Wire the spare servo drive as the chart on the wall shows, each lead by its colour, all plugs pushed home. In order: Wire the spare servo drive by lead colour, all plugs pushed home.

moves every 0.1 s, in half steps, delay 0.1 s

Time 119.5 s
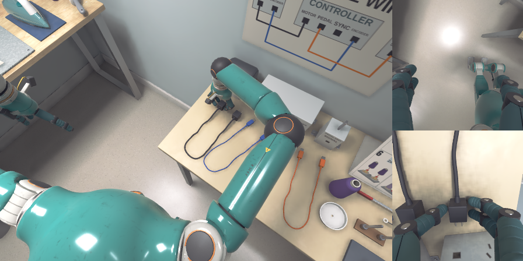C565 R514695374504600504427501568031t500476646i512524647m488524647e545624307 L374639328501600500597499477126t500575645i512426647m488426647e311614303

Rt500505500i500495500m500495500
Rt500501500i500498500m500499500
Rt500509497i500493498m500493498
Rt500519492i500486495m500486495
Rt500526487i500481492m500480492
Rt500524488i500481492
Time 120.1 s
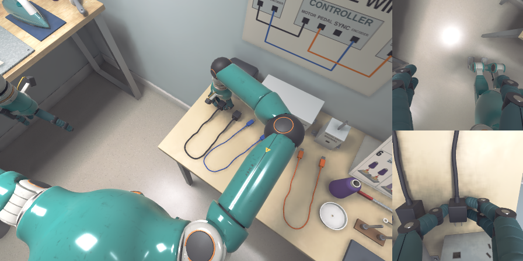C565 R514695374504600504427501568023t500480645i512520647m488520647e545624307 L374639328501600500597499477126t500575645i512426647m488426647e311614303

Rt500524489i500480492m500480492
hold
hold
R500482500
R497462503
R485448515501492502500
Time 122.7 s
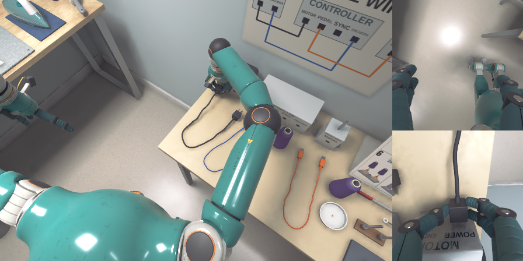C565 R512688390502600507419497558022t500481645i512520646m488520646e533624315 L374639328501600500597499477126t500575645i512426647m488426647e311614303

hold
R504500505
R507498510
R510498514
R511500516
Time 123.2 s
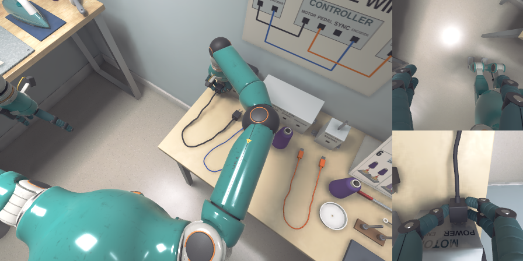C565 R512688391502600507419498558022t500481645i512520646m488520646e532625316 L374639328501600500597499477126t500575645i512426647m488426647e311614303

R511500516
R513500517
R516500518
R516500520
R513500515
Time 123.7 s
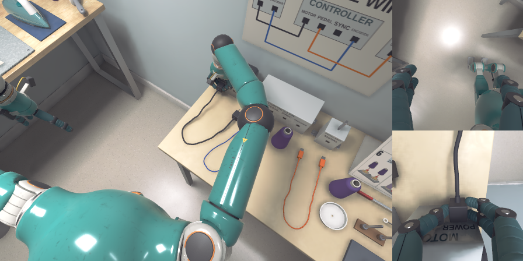C565 R514688393502600506419498558022t500481645i512520646m488519646e530626317 L374639328501600501597499477126t500575645i512426647m488426647e311614303

hold
R506498507
R502498501
R499500498
R499498496
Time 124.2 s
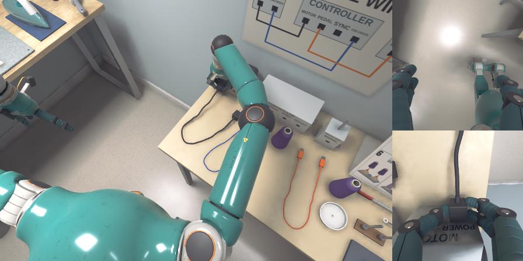C565 R514688393502600507419498558022t500481645i512520646m488519646e530626317 L374639328501600500597499477126t500575645i512426647m488426647e311614303

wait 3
R500500500t500513495i500490497m500490497
Rt500499500i500499500m500499500
R499498498t500498500i500501500m500501500
R499494498t500498500i500502500m500502500
R499482496t500497500i500503500m500504500
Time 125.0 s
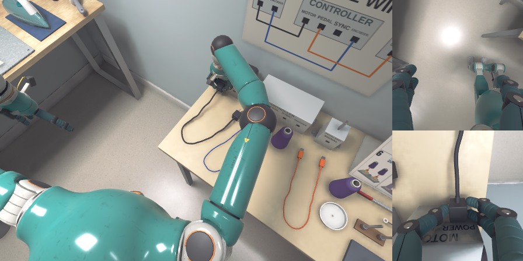C565 R514688393502600508419497559025t500479645i512521647m488521647e531626317 L374639328501600500597499477126t500575645i512426647m488426647e311614303

R500466492t500497500i500504500
R510454476500502500500
R523450458500506500500t500501500i500499500m500499500
R543468440498508501500t500501500i500498500e564464448
R556490426498510501500t500500501m500499500e574474439
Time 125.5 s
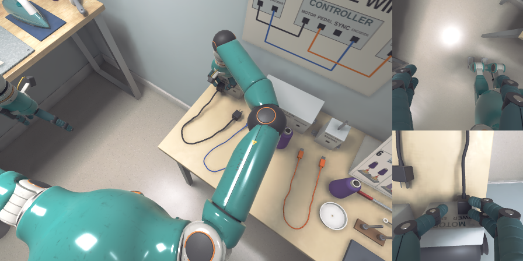C565 R516678388503600508420497560032t500476645i512525647m488525647e537620312 L374639328501600500597499477126t500575645i512426647m488426647e311614303

R561500422498514501500
R561502422496514501500t500499500
R559502423496514501500
R559506423496514499500
R554516428496512499500
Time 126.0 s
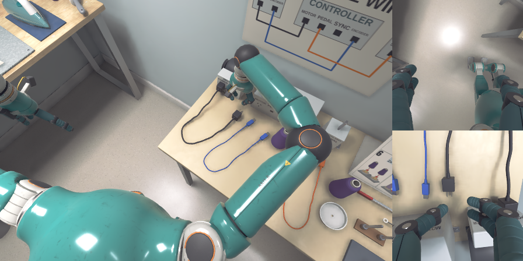C565 R532677367503600506428498569031t500476646i512523647m488523647e556616294 L374639328501600500597499477126t500575645i512426647m488426647e311614303

R548526436498510501500
R534538457498508501500e524502460
R518546476498506501500e512506482
R507540490
R503528497
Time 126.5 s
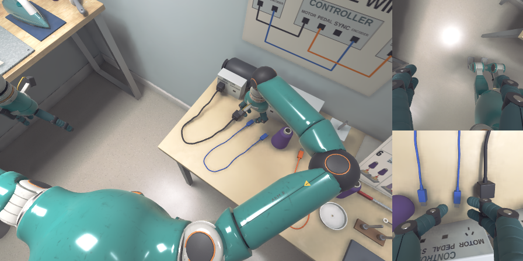C565 R543685353504600504434499575031t500475645i512523647m488523647e565617281 L374639328501600500597499477126t500575645i512426647m488426647e311614303

R500514500
hold
R500500500
hold
R500502500t500503500i500497500m500497500
R499512502500504500500t500506499i500495499m500495499
R497524503499506498500t500503500i500498500m500497500
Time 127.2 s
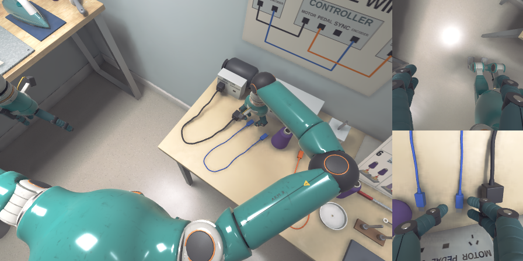C565 R543689353504600504434500575030t500476645i512523647m488523647e566619281 L374639328501600500597499477126t500575645i512426647m488426647e311614303

R496528501t500508498i500493498m500493498
R498526501500502500500t500499500i500501500m500501500
R500520500i500501500m500501500
R500516500t500496501m500503501
hold
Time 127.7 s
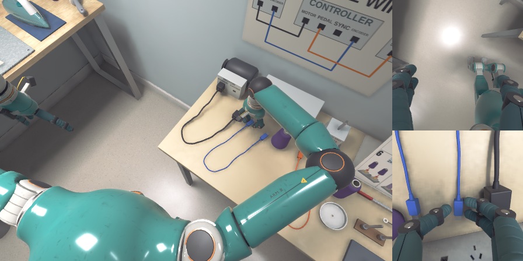C565 R543696353504600503437500577022t500480645i512519646m488519646e565621283 L374639328501600500597499477126t500575645i512426647m488426647e312614303

hold
R500500500
hold
Rt500503500i500497500m500496500
Rt500504500i500496500m500495500
Rt500504500m500495500
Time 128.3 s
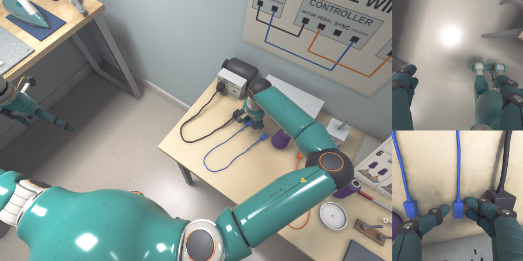C565 R542697353504600503437500577023t500479645i512520646m488520647e565622283 L374639328501600500597499477126t500575645i512426647m488426647e311614303

Rt500504500i500496500m500495500
Rt500504500i500496500m500495500
Rt500504500i500496500m500495500
Rt500501500i500499500m500499500
Rt500509496i500493497m500492496
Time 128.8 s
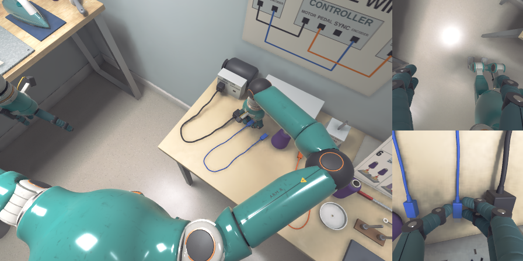C565 R542697353504600503437500577013t500484646i512515647m488514647e565622283 L374639328501600500597499477126t500575645i512426647m488426647e311614303

Rt500518491i500486494m500485493
Rt500524487i500482492m500481491
hold
Ri500482492m500481491
Rt500522489
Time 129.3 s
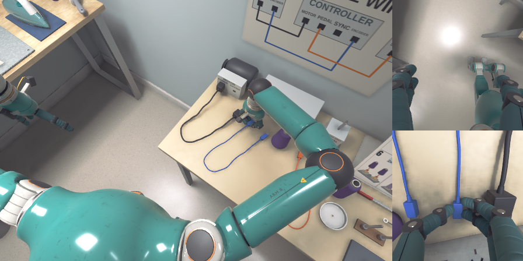C565 R543697353504600503437500577010t500486644i512514646m488512646e565622283 L374639328501600500597499477126t500575645i512426647m488426647e312614303

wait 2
R500480500
R497458503
R487436514501492502500
R472428527501482502500
R453444547502476501500e470478540
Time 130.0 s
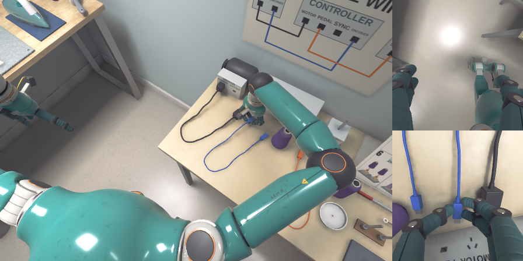C565 R541689354504600504435500576010t500486644i512514646m488512646e565619283 L374639328501600500597499477126t500575645i512426647m488426647e312614303

R435468564502472501500
R428488570502472501500
R432502567503474503500
R447516557503480503500
R465526545502484501500
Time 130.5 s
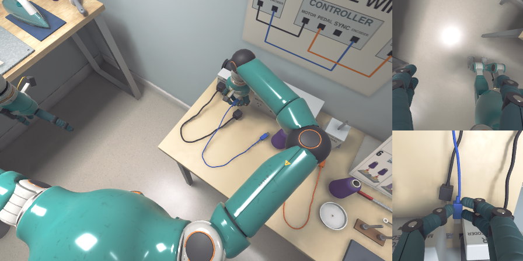C565 R525681370500600506419497558010t500486644i512514646m488512646e554618298 L374639328501600500597499477126t500575645i512426647m488426647e311614303

R485530527
R496526514500496500500
R502516506
hold
hold
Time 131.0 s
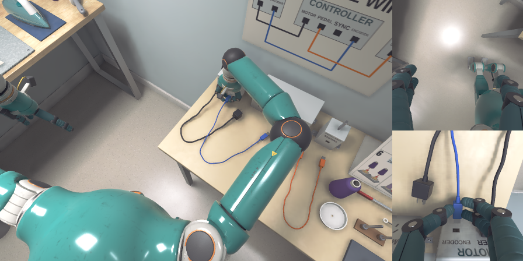C565 R520687377499600506414496551010t500486644i512514646m488512646e548622304 L374639328501600500597499477126t500575645i512426647m488426647e311614303

hold
R507500509502502501500
R513502517504506501500e497500503
R513502517e495500504
R511500516e491498507
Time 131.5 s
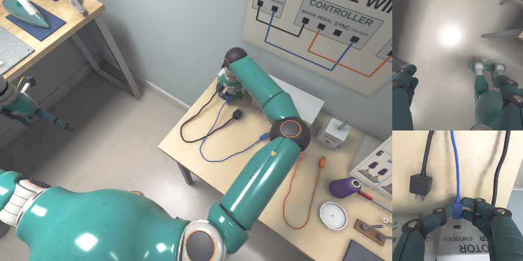C565 R522687379499600508416495553010t500486644i512514646m488512646e548623305 L374639328501600500597499477126t500575645i512426647m488426647e311614303

R508498512
R507498510
R509502508
R507500509
hold
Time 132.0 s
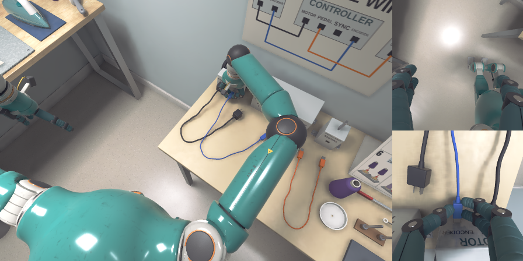C565 R524687382499600508416495553010t500486644i512514646m488512646e546623306 L374639328501600500597499477126t500575645i512426647m488426647e311614303

hold
hold
R507500509i500481491
R510500512
R512498513
R515498515
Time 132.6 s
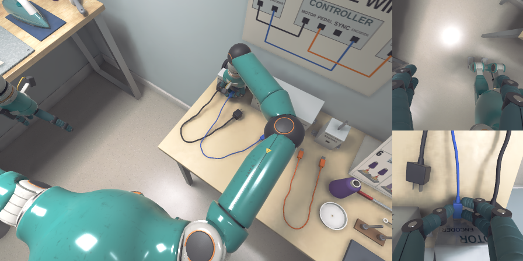C565 R525687383499600508416495553010t500486644i512514646m488512646e545623307 L374639328501600500597499477126t500575645i512426647m488426647e311614303

R516500518
R518500520
Ri500482492
hold
R508500506
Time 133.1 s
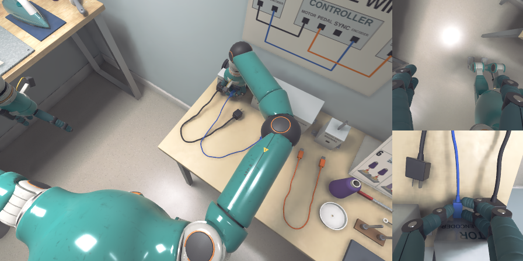C565 R526687385498600507415495553010t500486644i512514646m488512646e544624308 L374639328501600501597499477126t500575645i512426647m488426647e311614303

R504500501
R501500498
R499498498
R499498498
hold
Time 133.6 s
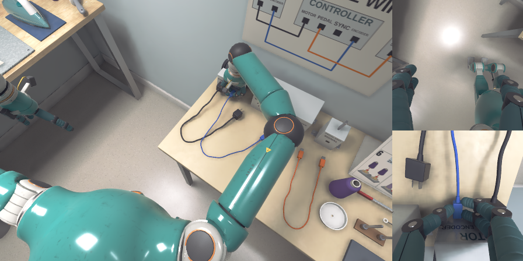C565 R526687384499600508416495553010t500486644i512514646m488512646e545624307 L374639328501600500597499477126t500575645i512426647m488426647e312614303

hold
Rt500512495i500491497m500490496
Rt500500499i500499500m500499500
Rt500499500i500501500m500501500
Rt500497500i500502500m500502500
R502500499t500497500i500503500m500503500
hold
Rt500499500
